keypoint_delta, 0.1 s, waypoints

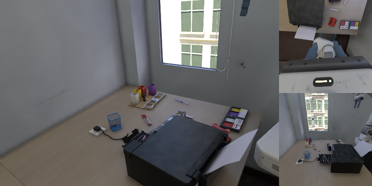R 391 91 837, -10 99 5, 48 0 88, 48. Base. Camera 785, -4 43 90, 100 9 0

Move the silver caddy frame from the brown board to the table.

R539544515489501488506500519
